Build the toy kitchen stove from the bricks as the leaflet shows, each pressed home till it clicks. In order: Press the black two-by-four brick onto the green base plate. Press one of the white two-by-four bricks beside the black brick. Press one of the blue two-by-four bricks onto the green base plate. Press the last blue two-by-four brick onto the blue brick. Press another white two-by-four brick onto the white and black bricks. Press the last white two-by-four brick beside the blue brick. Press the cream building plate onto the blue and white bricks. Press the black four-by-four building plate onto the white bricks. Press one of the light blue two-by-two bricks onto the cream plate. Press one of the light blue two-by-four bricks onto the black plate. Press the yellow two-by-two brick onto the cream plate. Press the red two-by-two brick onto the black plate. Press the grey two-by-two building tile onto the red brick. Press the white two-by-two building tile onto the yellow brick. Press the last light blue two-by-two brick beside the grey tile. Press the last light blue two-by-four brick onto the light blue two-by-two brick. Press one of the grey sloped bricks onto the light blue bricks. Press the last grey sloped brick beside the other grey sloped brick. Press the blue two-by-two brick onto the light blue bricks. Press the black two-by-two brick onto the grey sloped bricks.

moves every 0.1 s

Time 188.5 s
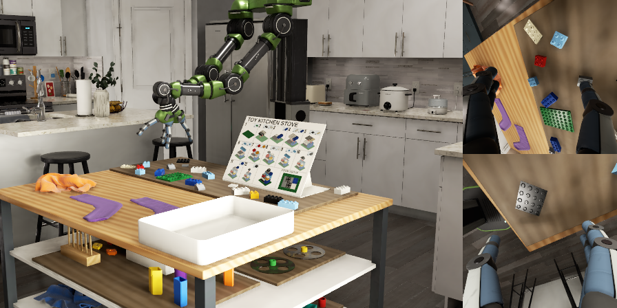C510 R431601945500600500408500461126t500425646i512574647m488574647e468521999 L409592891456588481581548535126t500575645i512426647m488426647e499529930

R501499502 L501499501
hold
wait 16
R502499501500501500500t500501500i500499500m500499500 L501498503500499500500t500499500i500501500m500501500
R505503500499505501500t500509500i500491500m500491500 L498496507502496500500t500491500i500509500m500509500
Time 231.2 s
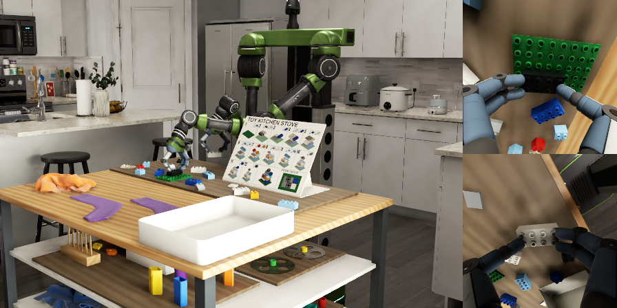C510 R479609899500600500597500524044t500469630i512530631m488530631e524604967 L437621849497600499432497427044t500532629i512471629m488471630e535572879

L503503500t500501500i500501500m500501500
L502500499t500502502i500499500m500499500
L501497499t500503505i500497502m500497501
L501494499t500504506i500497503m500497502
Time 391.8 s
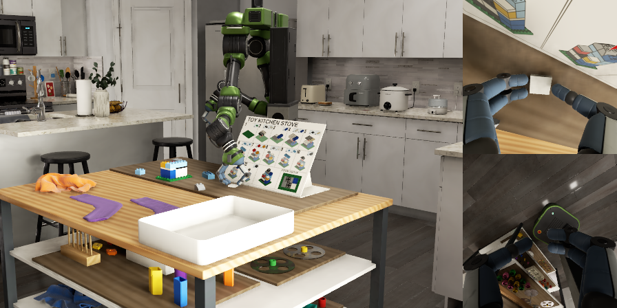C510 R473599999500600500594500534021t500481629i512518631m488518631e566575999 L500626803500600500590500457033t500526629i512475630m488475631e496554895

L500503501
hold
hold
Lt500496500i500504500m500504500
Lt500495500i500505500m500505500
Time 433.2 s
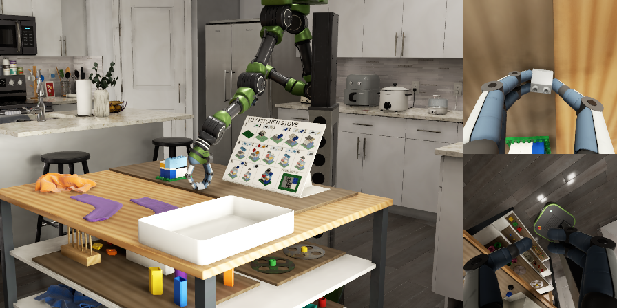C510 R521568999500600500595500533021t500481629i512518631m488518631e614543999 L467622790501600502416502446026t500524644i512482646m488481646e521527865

L499471501501501500500
L490463502505506496500
L477458504509511492500
L463455510511518489500
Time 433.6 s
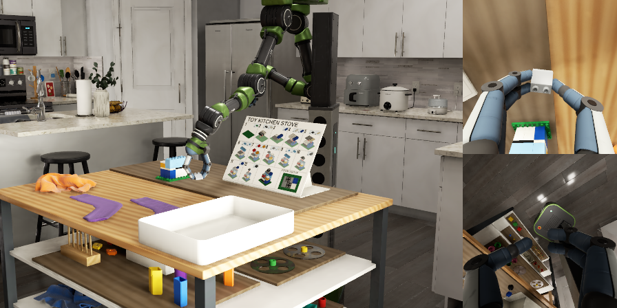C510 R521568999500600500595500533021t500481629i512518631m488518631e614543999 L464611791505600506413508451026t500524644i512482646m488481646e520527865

L457456519511522489500
L460462533505524493500
L468470544497523497500
L478477556491524502500
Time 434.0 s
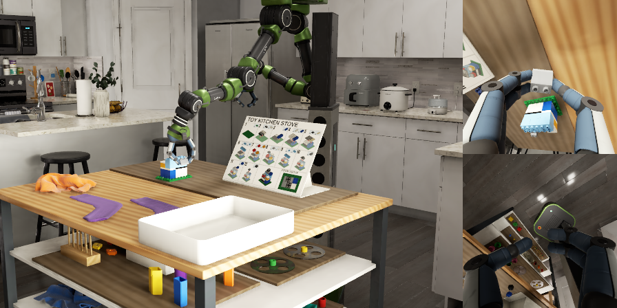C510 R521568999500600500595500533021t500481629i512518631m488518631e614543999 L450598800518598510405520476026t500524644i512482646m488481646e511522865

L484481563488526505500
L488485562491529507500
L489488554497531506500
L490491542503532505500
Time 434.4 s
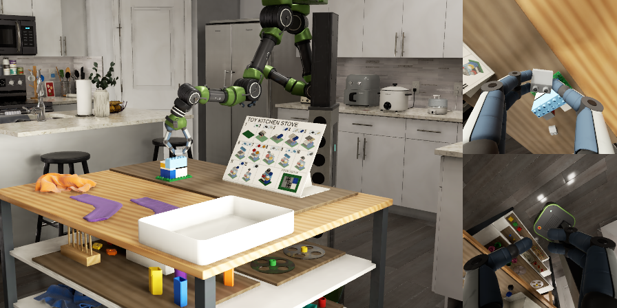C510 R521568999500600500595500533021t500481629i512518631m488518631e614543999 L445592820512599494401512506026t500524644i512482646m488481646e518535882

L490494534507533504500
L492498531508534504500
L493501533507534504500
L495504532505531503500
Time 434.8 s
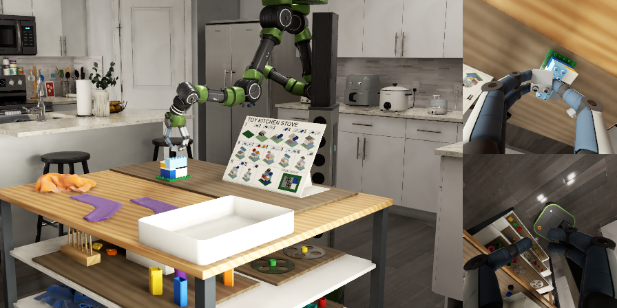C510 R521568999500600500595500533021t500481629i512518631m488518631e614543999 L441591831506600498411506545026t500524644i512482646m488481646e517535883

L496506529503527503500
L498507522502520502500
L499506514501513501500
L500504507
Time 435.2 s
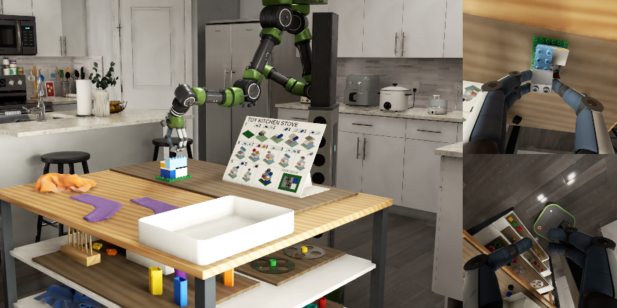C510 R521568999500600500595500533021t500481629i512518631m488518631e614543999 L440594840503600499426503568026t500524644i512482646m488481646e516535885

hold
hold
hold
L502499501
L503505500
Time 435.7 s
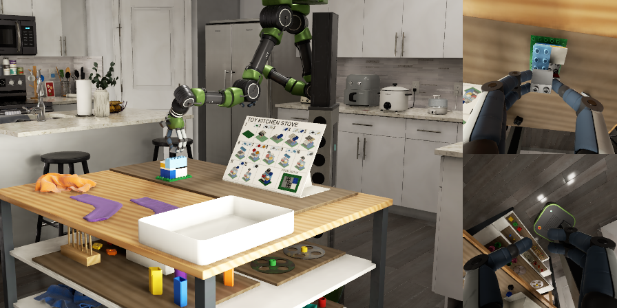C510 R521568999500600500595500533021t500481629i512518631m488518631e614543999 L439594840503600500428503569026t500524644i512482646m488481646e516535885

L504511498499500499500
L504514498
L503512499
L502508500
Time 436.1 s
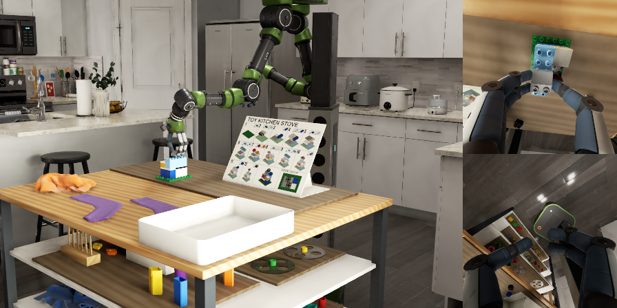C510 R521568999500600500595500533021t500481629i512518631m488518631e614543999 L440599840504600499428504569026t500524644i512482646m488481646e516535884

L501505501
L501505501
L502506501
L502508501
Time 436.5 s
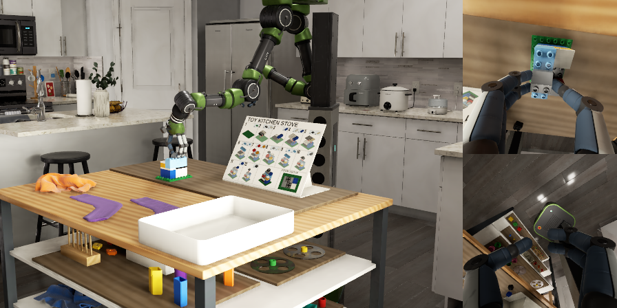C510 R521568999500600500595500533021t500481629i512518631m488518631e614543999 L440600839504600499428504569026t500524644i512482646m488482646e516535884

L503510502
L503510502
L503510502
hold
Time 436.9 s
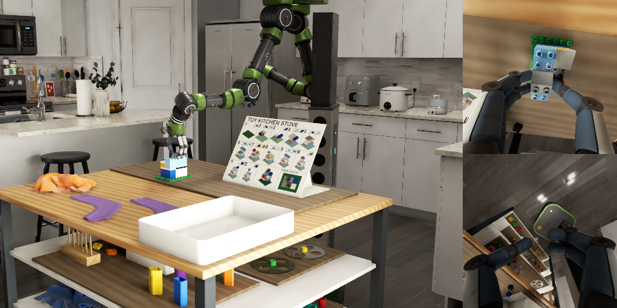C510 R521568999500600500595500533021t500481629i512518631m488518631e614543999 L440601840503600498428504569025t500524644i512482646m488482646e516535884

hold
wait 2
L502505501t500489497i500509498m500509498
L502502501t500501500i500501500m500501500
L501501501t500501500i500499500m500499500
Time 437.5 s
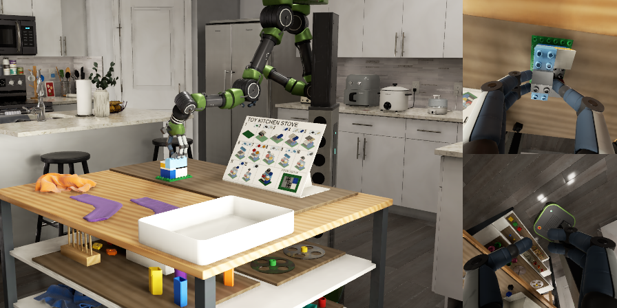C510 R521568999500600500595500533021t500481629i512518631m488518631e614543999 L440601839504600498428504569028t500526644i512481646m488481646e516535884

L501500501t500502500i500497500m500497500
L501498501t500503500i500496500m500496500
L501496501t500503500
L502491501t500503500i500497500m500497500
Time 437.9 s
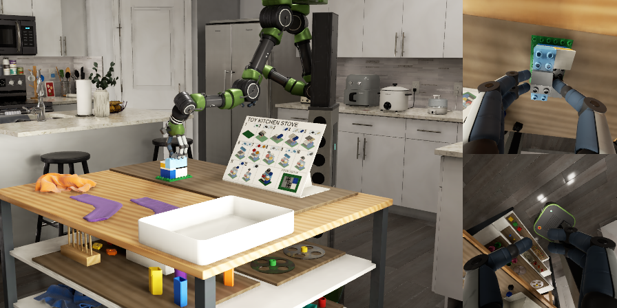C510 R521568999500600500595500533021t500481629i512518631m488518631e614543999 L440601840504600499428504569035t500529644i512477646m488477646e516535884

L502486501t500501500i500494500m500495500
L502479500t500500501m500495500
L501472501500499500500t500502501i500494500m500494500
L503465507500495501500
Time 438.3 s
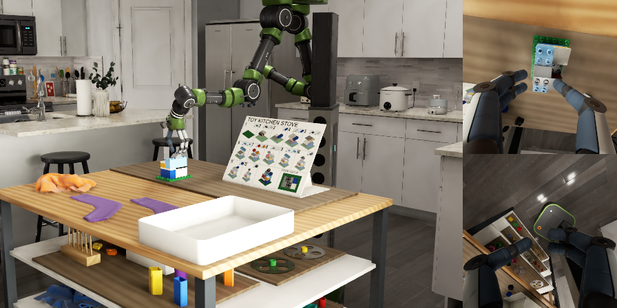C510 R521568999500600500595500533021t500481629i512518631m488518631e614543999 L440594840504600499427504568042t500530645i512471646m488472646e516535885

L505461515500489502500
L506468523500484503500
L506479526501482503500
L504490522501485503500
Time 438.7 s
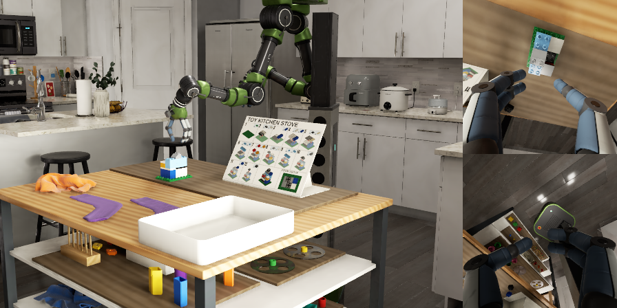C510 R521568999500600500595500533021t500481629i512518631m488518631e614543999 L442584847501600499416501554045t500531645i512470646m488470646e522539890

L503496515501490502500
L501498507500495501500
hold
L501499501500499500500
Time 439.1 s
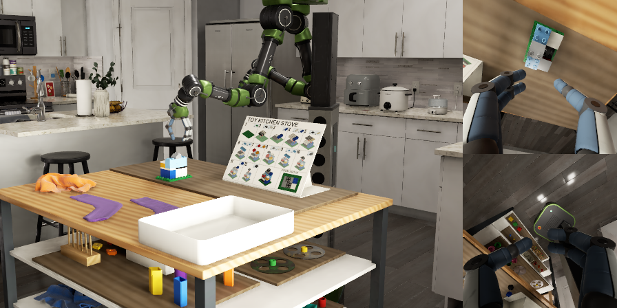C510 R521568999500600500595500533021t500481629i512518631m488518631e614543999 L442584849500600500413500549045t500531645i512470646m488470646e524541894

hold
L502499501
hold
hold
hold
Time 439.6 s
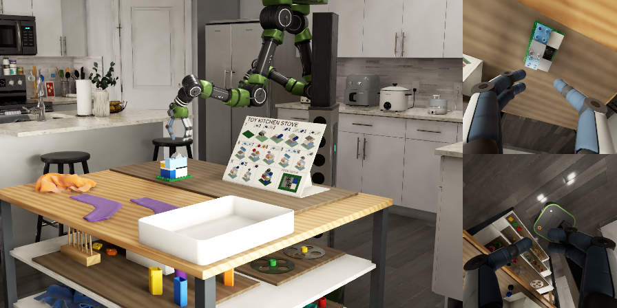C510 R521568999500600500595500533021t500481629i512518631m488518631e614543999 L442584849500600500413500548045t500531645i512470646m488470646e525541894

L502500500
hold
hold
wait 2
B504497500
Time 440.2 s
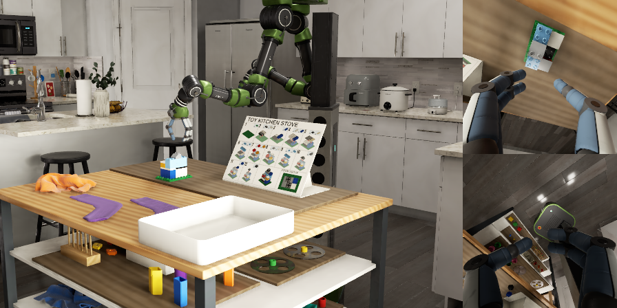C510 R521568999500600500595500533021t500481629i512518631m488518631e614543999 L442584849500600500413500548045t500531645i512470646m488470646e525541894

B512492500
B523486500
B532481500
B539476500
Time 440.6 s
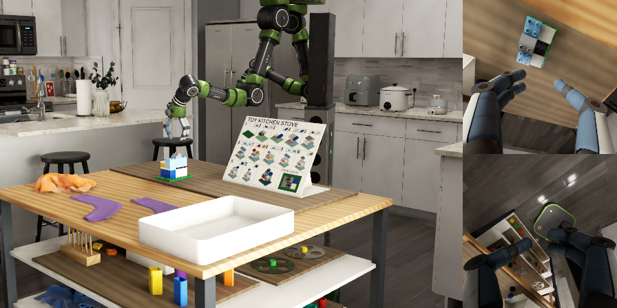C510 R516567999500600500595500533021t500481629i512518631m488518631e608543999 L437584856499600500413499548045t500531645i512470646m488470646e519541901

B546471501
B551468501
B555465501
B557464500
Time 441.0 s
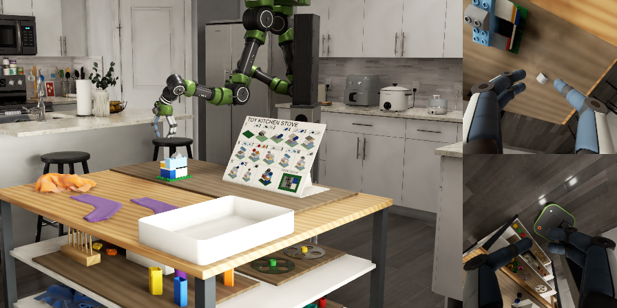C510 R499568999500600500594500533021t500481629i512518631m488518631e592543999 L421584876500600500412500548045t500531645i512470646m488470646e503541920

B559463500
B559464500
B557465501
B553467501
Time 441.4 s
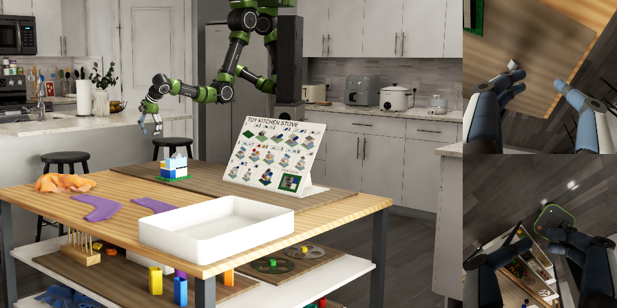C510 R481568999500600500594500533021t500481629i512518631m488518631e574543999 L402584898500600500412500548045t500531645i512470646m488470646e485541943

B548470500
B542474500
B534478500
L503499498 B526483500
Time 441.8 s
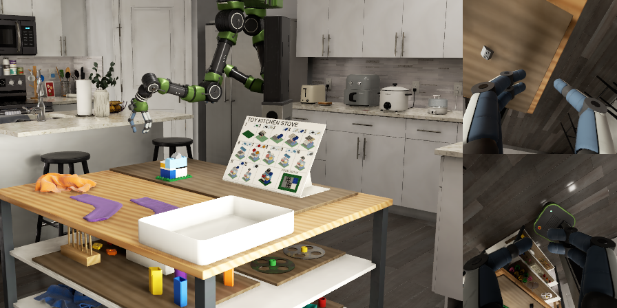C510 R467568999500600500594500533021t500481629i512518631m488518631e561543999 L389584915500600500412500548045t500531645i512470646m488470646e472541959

B517489500
B508495500
hold
hold
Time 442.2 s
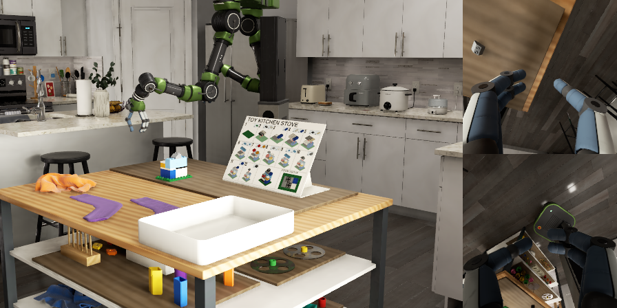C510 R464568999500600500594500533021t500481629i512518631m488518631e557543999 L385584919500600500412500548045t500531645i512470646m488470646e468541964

hold
hold
hold
hold
